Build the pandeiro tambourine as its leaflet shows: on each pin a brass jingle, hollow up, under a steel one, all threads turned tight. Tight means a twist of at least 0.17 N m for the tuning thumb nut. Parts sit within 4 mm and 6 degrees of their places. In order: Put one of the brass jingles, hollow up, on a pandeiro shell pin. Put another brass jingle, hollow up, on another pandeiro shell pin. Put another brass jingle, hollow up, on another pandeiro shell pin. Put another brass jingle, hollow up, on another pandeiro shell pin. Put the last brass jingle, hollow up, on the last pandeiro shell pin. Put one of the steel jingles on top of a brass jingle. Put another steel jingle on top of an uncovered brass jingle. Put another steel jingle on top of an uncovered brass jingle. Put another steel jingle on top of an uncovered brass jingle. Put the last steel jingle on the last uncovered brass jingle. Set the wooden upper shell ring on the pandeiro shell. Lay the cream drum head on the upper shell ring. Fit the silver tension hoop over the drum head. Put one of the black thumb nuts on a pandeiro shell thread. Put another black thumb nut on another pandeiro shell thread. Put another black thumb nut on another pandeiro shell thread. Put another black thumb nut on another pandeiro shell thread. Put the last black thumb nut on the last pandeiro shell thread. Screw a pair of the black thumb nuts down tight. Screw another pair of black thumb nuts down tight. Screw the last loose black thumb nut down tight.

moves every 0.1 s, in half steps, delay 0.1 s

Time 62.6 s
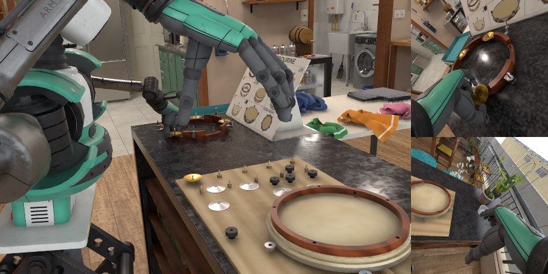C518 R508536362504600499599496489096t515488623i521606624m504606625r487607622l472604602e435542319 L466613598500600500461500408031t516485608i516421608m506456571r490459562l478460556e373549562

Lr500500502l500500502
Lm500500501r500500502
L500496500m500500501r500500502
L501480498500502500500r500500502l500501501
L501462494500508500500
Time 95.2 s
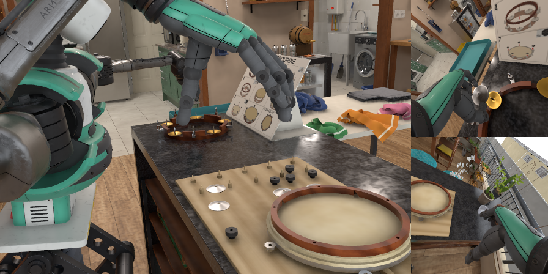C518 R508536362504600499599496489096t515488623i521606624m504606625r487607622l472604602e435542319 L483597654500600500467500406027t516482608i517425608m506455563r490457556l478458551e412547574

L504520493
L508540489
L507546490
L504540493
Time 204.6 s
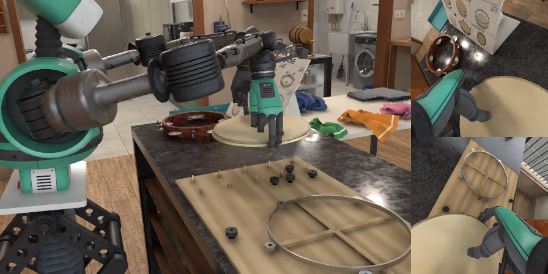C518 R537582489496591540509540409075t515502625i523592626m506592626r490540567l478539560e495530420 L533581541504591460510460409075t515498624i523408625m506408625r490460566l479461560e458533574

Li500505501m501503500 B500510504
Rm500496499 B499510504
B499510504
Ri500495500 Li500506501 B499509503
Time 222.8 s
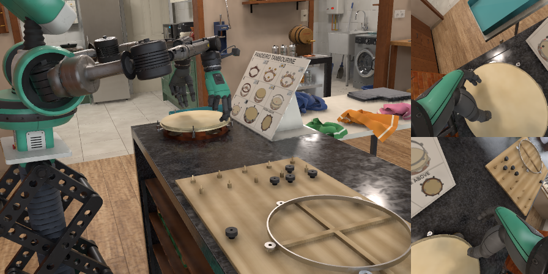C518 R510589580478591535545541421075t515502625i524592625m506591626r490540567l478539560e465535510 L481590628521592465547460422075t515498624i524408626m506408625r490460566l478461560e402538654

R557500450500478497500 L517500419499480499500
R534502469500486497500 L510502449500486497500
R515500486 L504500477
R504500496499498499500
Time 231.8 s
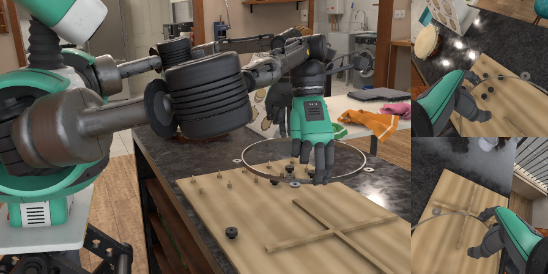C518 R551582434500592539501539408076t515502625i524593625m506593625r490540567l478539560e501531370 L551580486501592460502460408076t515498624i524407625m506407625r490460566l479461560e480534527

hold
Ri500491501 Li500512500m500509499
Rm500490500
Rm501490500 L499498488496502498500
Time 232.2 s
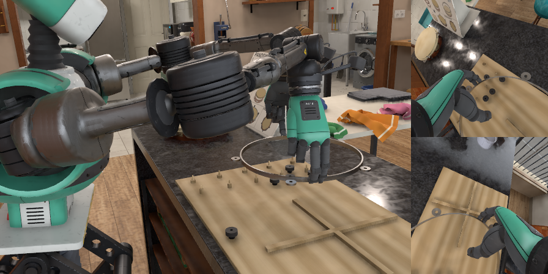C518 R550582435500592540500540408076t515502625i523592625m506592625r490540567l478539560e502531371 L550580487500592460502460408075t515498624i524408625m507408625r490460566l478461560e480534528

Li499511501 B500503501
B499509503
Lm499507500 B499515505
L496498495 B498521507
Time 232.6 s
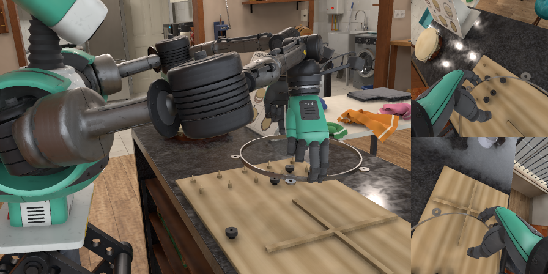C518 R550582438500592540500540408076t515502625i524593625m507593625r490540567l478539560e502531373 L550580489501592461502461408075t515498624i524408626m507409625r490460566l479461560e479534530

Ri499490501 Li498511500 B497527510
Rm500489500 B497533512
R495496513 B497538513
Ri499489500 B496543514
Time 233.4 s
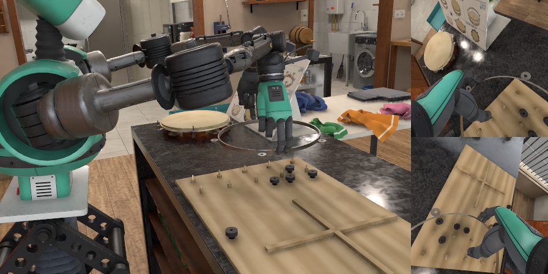C518 R540582482496592540508540409075t515502625i524591625m507592625r490540567l478539560e497531410 L535580533504592461509460409076t515498624i523407625m506407626r490460566l479461560e463534565

B494560521
Lm501509500 B494561521
B494562521
Ri499491501m499490500 Lm500509499 B494562522
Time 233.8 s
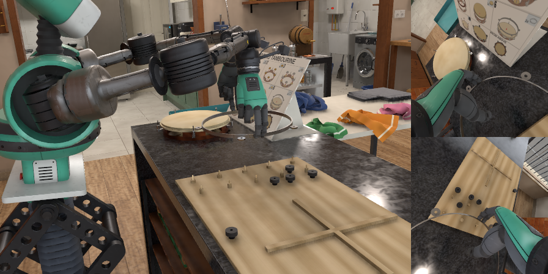C518 R530582515494592539513540409075t515502625i524591625m507592625r490540567l478539560e492531440 L522580566506592461515460409076t515498624i524407625m507407626r490460566l478461560e448534593

Li499513500 B493561522
B494560521
B494559520
Lm499508500 B494556519
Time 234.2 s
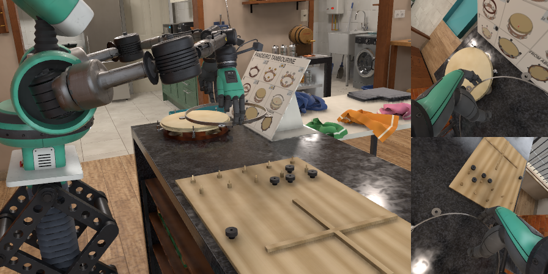C518 R517582548492592539519540410076t515502625i523592625m506592625r490540567l478539560e484531471 L506580598509592461521460411075t515498624i524408625m507408625r490460566l478461560e430534620

Li498512501 B495553518
Rm501489499 B496549517
B496545516
B496540514
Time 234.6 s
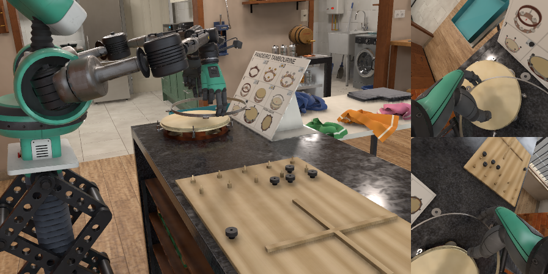C518 R505582575490592538524540411075t515502625i523592625m506592625r490540567l478539560e476531497 L491580625511592462525460412075t515498624i523408626m506408625r490460566l478461560e414534643

Rm500489499 B496535512
Ri500490500 B497530510
B498524508
B499517506
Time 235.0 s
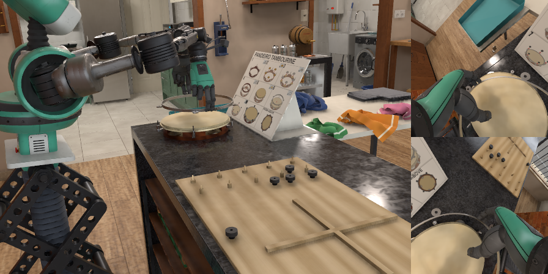C518 R496582592488592538527540412075t515502625i524592625m506592625r490540567l478539560e470531514 L481580641512592462528460413075t515498624i523408626m506408625r490460566l478461560e402534658

B499511504
Li500513500
Lm501508500
hold
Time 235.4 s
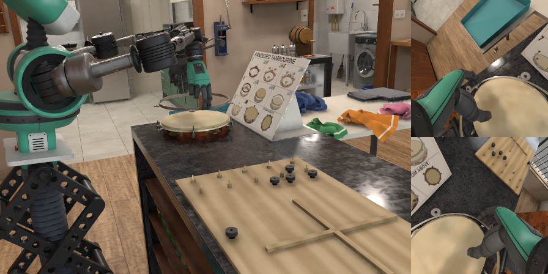C518 R494582596488592538528540413075t515502625i524591625m506592625r490540567l478539560e468531520 L478580646513592462529460413075t515498624i524408625m506408625r490460566l478461560e398534663

hold
Ri499491501 Lm500508500
Rm500490500
hold
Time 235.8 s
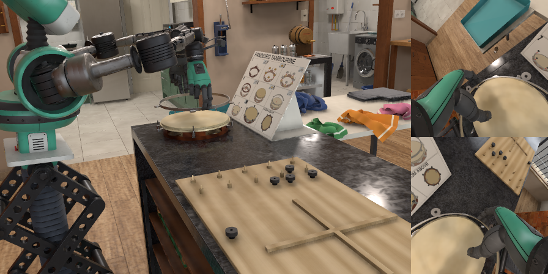C518 R494582596488592538528540413075t515502625i524592625m506592625r490540567l478539560e468531520 L478580645513592462529460413075t515498624i524408625m507408625r490460566l478461560e398534663

hold
Ri499490501
Li498512500m499508500
hold
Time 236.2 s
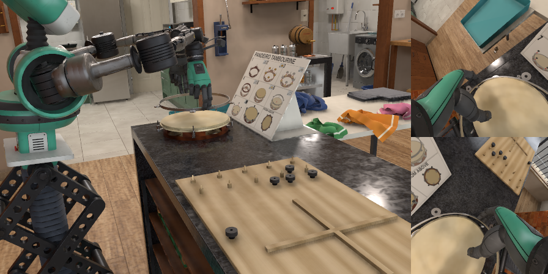C518 R494582596488592538528540413076t515502625i524592626m506592625r490540567l478539560e468531520 L478580645513592462529460413075t515498624i524408625m507408625r490460566l479461560e398534663

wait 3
Rm500489499
Ri499489500 Li500512501
Lm501507500
hold
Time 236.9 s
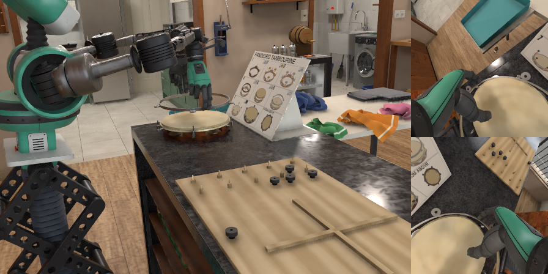C518 R494582596488592538528540413075t515502625i524592626m506592625r490540567l478539560e468531520 L478580645513592462529460413075t515498624i523408625m506408625r490460566l479461560e398534663

R494498508 L501500487
R494512511503498500500 L500514489
R493528513 L500530492
R491540514 L499542493
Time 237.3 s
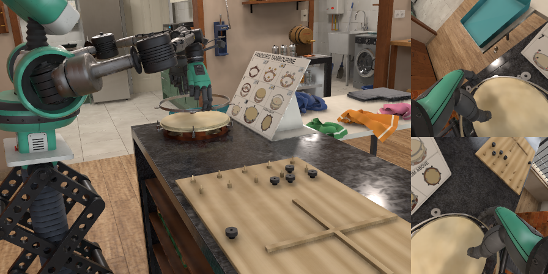C518 R494584596488592538528540413075t515502625i524591625m506592625r490540567l478539560e468531520 L478582645513592462529460413075t515498624i524408625m507408625r490460566l479461560e398535663

R493544516503498500500 L497548492496500499500i499513501
R491538514m499489500 L499540490
R493526513503498500500 L500528489
R494516511i499491501 L501516487497502497500i498514500m499508499
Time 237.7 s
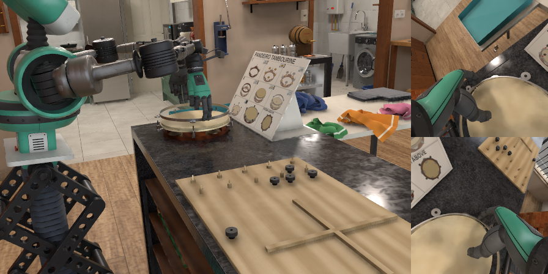C518 R493593597488592537529539413075t515502625i524591625m506592625r490540567l478539560e468535521 L477591646513592462530460413076t515498624i524407626m507408625r490460566l479461560e397539665

R493510510 L501512487
R493508510m500489499 L501510487
R496508510 L503510486m500508500
R496512510m501489499 L504512487
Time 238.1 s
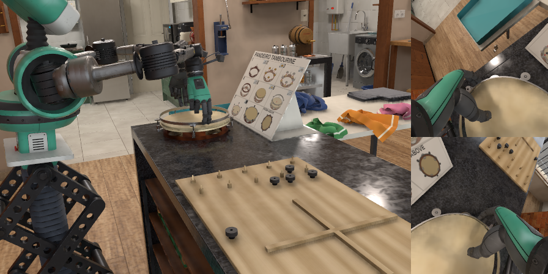C518 R493596597488592537529539413075t515502625i523592626m506592625r490540567l478539560e469537521 L477594646513592462530460413075t515498624i523408625m506408625r490460566l479461560e397541666

R496516510 L504516487
R494518511 L503518486
R494516511 L503518486i500513500
Ri499489500 L503510486
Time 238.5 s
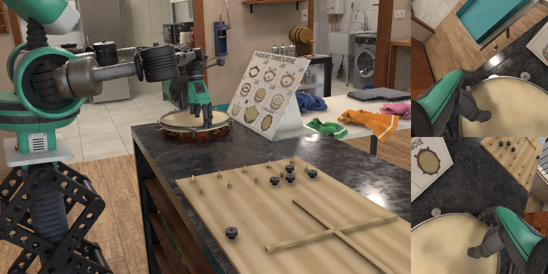C518 R493600597488592537529539413076t515502625i524592626m506592625r490540567l478539560e469538521 L477598646513592462530460413075t515498624i523408625m506408625r490460566l479461560e397542666

R494502508 L503502486
Lm501507500
hold
Rt500501500i500493501m500493500
R497500503t500506499i500498500m500498500 L500500494m500507501
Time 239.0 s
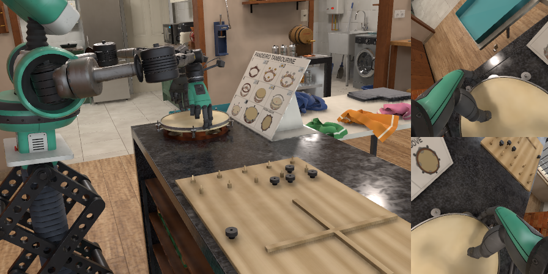C518 R493600597488592537529539412075t515502625i524591625m506592625r490540567l478539560e469539521 L477599646513592463530460413075t515498624i524408625m507408625r490460566l479461560e397543666

R501500493t500511499i500499500m500499500 L499500504
R503500486t500511500i500499500m500499500e500494483 L497500511
R506500483t500512500 L496498513i499507500m500502500
R506496486t500503500i500496500m500497500r500500499l501500499 L496494510i499503501m500496500
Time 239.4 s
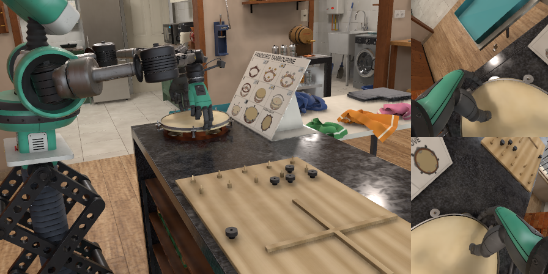C518 R494600595488592538529540413063t515513624i524591625m506591625r490540567l478539560e469538519 L477599648513591461529459414067t515498624i523418626m507415626r490460566l479461560e396543667

R501490490500500500500t501515498i499489500m500490499r500500497l501500498 L497492506i500498501m500494500
R500474494t500501500i500496500m500496500r500500499l500499500 L499478504i501491500e494484503
R501458496t500501500i500494500m500493500r500500501 L497462503i501490499m500497499
R506454486499498499500t499498501i500491500m500491501l500500501 L489456506501502499500
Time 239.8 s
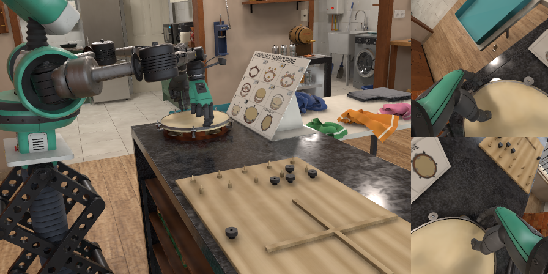C518 R495597593488592538529540413048t516522624i523584625m506585625r490540565l479539559e469537517 L476596650514591461529459414071t515498624i523414626m507409626r490460566l478461560e395542668

R513460470497494497500t500505499i500496500m500497500r500500501 L477458508503506500500
R528478443496490496500t502524494i499489499m500490498r500500497l501501498 L462462513506512500500
R544494419493488496500t500499500i500497500m500497500r500500499l501500500e493490442 L446462520507518499500i500499500
R552500402492484494500t499493502i500496500m500496501r500500501 L429456525510526499500
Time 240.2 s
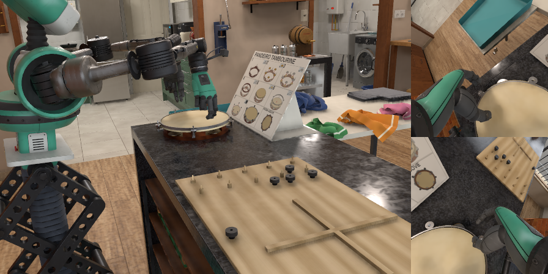C518 R499590584488593535535537414026t516533621i523574625m506575624r490540565l479539559e468535511 L470587652512592463523461411075t515498624i524409625m507408625r490460566l479461560e390538671

R555500394490482493500m500499501l500500501 L415448528511532497500
R555504388489482492500r500500501 L407446531514532497500
R557502390489482492500 L407444534514532497500
R557502390490484493500e477506435 L408444532513532499500
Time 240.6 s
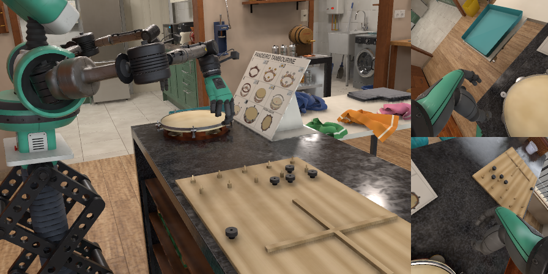C518 R511591561488596527548529417037t515521625i523572625m506573625r490540566l479539560e465535496 L451576658507595470501470405075t515498624i524408625m507408625r490460566l479461560e373534681

R560502390490484493500e476504436 L408444532513532499500
R558502388490482490500e475508441 L408444532513532499500
R557502390490482490500e475512446 L408446532514534500500
R557500390489482492500e475512452 L408442532516534499500
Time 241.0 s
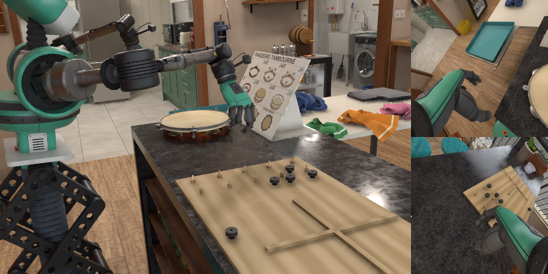C518 R524592537490598519560521423037t515521625i523572625m506573625r490540566l479539560e460537482 L432565666503597478477479405075t515498624i524408625m507408625r490460566l479461560e352533686

R557502390489482492500e476512459 L408444532514532497500
R557502390490484490500e476512462 L408444532513532499500
R557502393492484492500e479508467 L408444532513532499500
R554508395492482492500 L408446532513532499500
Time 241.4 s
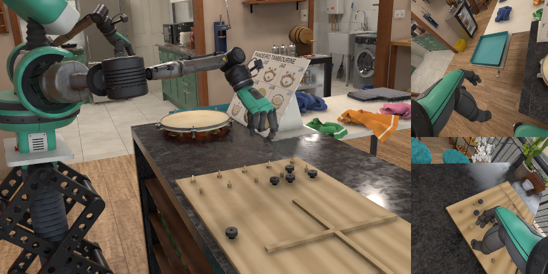C518 R536592513494599511571512430037t515521625i523572625m506573625r490540566l479539560e454539473 L411553673501599488454490412075t515498624i524408625m507408625r490460566l479461560e329536686

R551514404490484490500 L409446531513532499500
R544526419492486492500 L414448530513530499500
R535534434493488493500 L422452527511526497500
R527536451494490494500 L442464521508520500500
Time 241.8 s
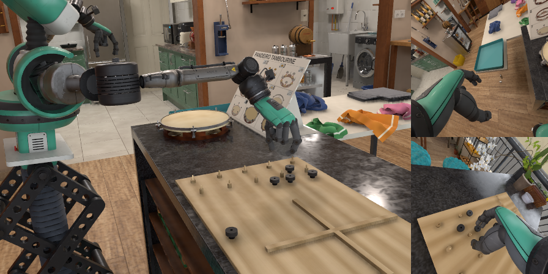C518 R547596493497600504579505439037t515521625i523572625m506573625r490540566l479539560e451542469 L392541680502600497435499424075t515498624i524408625m507408625r490460566l479461560e311544680

R520532466496492496500 L462476516506514500500
R513520484497496497500 L480488508
R504508496
hold
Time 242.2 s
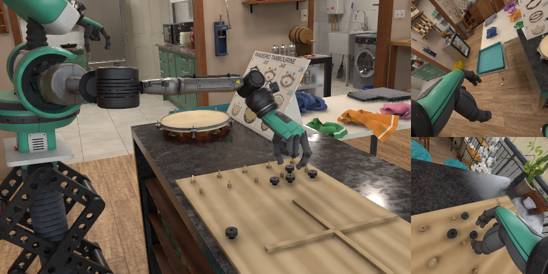C518 R550602486499600501582501443037t515521625i523572625m506573625r490540566l479539560e451544468 L385537682503600501429503430075t515498624i524408625m507408625r490460566l479461560e305547677

hold
hold
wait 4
R499516493
R497534486499500499500
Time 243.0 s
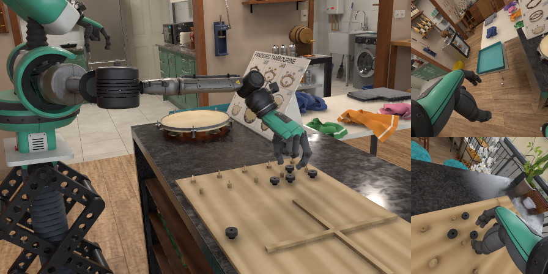C518 R550602487500600501582501443037t515521625i523572625m506573625r490540566l479539560e451544468 L385537682503600501429502429075t515498624i524408625m507408625r490460566l479461560e306547677

R497540489
R499536496
R499520499
R499506499
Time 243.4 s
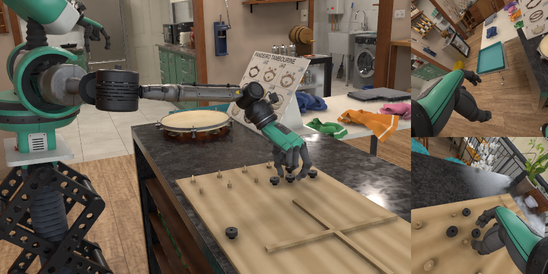C518 R550610485500600501582500443037t515521625i523572625m506573625r490540566l479539560e451545468 L385537682503600501429502429075t515498624i524408625m507408625r490460566l479461560e306547677

hold
hold
Rt500507500i500495500m500495500
Rt500512500i500490500m500489500
R501498499t500508500i500489500m500488500
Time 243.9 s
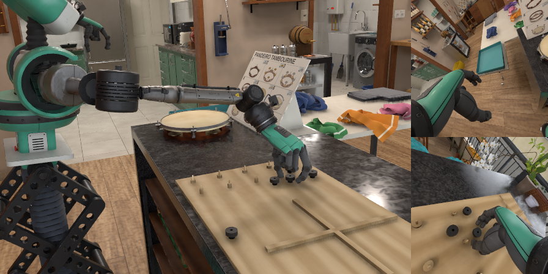C518 R550610484500600501582500443034t515522625i523571625m506572625r490540566l479539560e450546468 L385537682503600501429502429075t515498624i524408625m507408625r490460566l479461560e306547677

Rt500505500i500495500m500495500
Rt500502499i501500500
Rt501508498i500500499m500499499r500500499l500500499
Rt501512497i499497499m500496498r500500497l500500497
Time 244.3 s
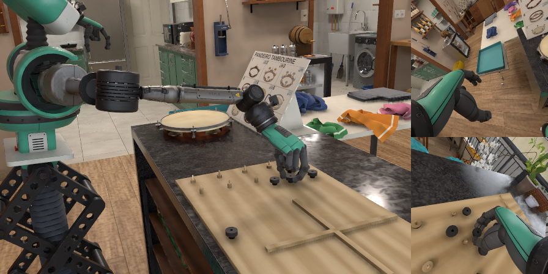C518 R550610484500600501582500443020t515529625i524564626m506564626r490540566l479539560e451546468 L385537682503600501429502429075t515498624i524408625m507408625r490460566l479461560e306547677

Rt501512496i499495498m500495497
R499496501t501511497i499494499m499494498r500500497
R499478501m499493498r500500497l501501498
R497454503500496500500l501501498
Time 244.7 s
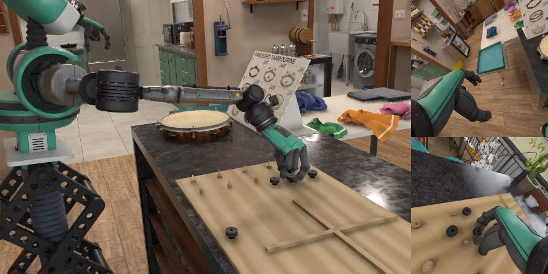C518 R550610484500600501582500443018t515532624i524564625m506564625r490540563l479539557e450546468 L385537682503600501429502429075t515498624i524408625m507408625r490460566l479461560e306547677

R493432513500484500500i499494498m500494498r500500497l501501498
R486422525500472500500r500500497l500500498
R474432548500464500500
R463450571500460500500r500501497l500500498
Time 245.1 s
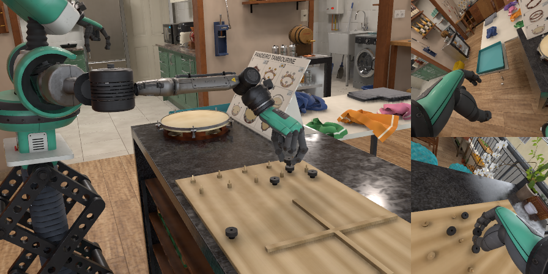C518 R548597487500600501588500452017t515531624i523563625m506563625r490540560l479540554e448544465 L385537682503600501429502429075t515498624i524408625m507408625r490460566l479461560e306547677

R453472595500456500500
R448488612500454500500
R443498619500454500500r499501499l500501499e496494496 Le500502500
R440500622501454501500e504492501
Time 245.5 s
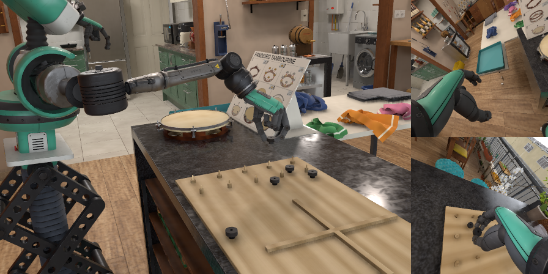C518 R539590507501600500598499482017t515531624i523563625m506563625r490541557l479540552e444544461 L385537682503600501429502429075t515498624i524408625m507408625r490460566l479461560e306547677

R440500622501454501500e510494507
R439504620501452501500t500511497r500502499l500501499e516496513
R442500620500452500500e521490518 L500498500500502500500
R442500620500454500500e528486525
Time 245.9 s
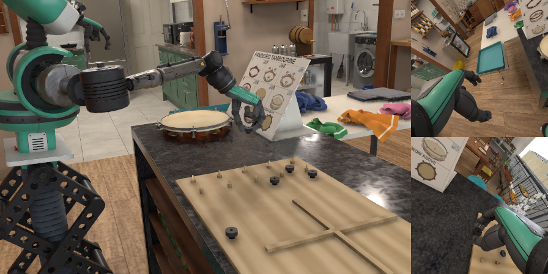C518 R526590532500600500599500517017t515531624i523563625m506563625r490542556l478542551e446543463 L385537682502600501429502429075t515498624i524408625m507408625r490460566l479461560e306548677

R440500622501454501500e532486533
R440500622501454501500e534486540
R440500622500454500500e537482548
R442500620500454500500e538482555
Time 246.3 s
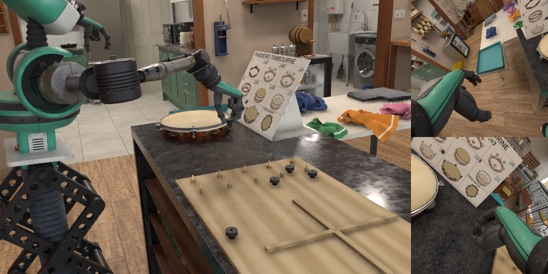C518 R513590558500600500587500549017t515531624i523563625m506563625r490543556l478542551e452540470 L385537682502600501429502430075t515498624i524408625m507408625r490460566l479461560e306548677

R440500619501452501500e538484561
R439500620501452501500e538486569
R440498622503454500500e537486576
R440498622501454499500e534490585
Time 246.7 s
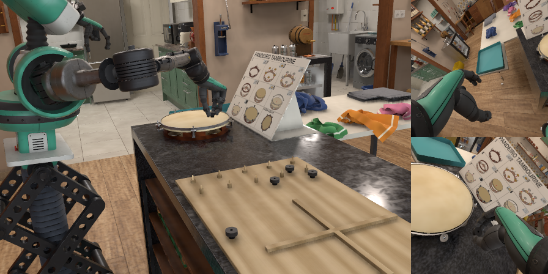C518 R500590584500600500564500577017t515531624i523563625m506564625r490543556l478542551e461536484 L385537682502600501429502430075t515498624i524408625m507408625r490460566l479461560e306548677

R442498620500454500500e530492592
R440500619501454501500
R439498620503454500500
R439500620503454500500
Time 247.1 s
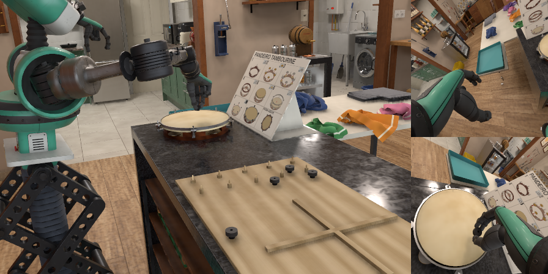C518 R487590610500600500534500594017t515531624i523563625m506564625r490543556l478542551e467534503 L385537682503600501429502430075t515498624i524408625m507408625r490460566l479461560e306548677

R442498620503454500500e504516615 L500500500
R442500617500454500500e493514617
R446504610500458500500e484524615
R450510598503462500500e479530603
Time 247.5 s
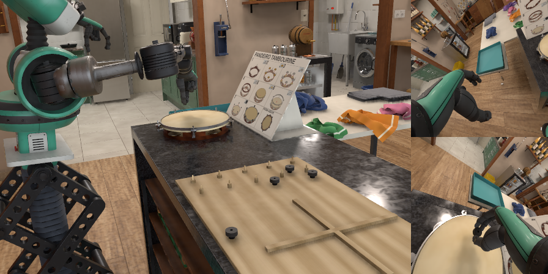C518 R474590635500600499500501600017t515531624i523563625m506564625r490543556l478542551e468537528 L385537682502600501429502430075t515498624i524408625m507408625r490460566l479461560e306548677

R463512573503472500500e477524579
R476510549503482500500
R489506525501490499500
hold
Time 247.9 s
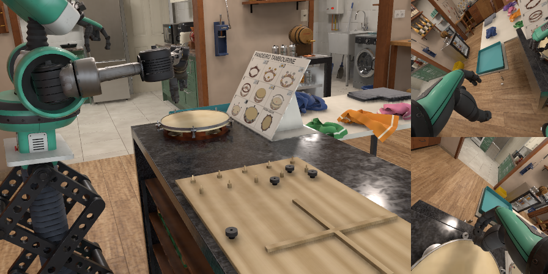C518 R466592652500600500478500598017t515531624i523563625m506564625r490543556l478542551e463542546 L385537683503600501429502430075t515498624i524408625m507408625r490460566l479461560e306548677

hold
hold
hold
hold
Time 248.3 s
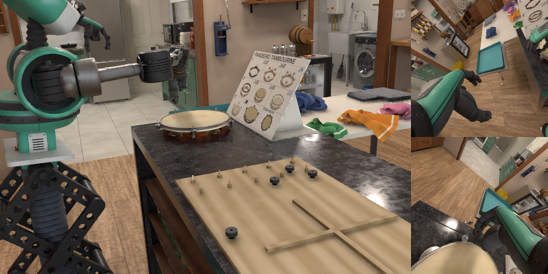C518 R465592653500600500476500597017t515531624i523563625m506564625r490543556l478542551e463543547 L385537682503600501429502430075t515498624i524408625m507408625r490460566l479461560e306548677

hold
R499508490
R496518482
R496522482
R497518489
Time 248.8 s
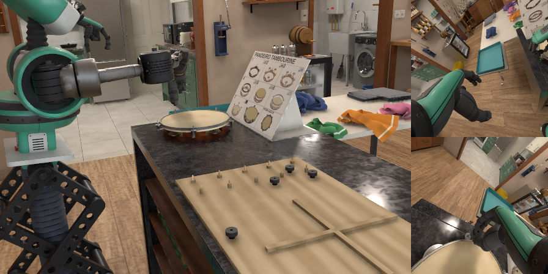C518 R465595651500600500477500597017t515531624i523563625m506563625r490543556l478542551e464543545 L385537683503600500429502430075t515498624i524408625m507408625r490460566l479461560e306548677

R499510496
R499504499
hold
hold
R500500500
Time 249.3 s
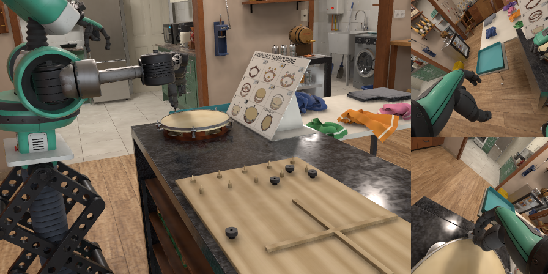C518 R465597650500600500477500597017t515531624i523563625m506564625r490543556l478542551e464545543 L385537683503600500429502430075t515498624i524408625m507408625r490460566l479461560e306548677

R500504500
R499508501
R499510501
R500510500
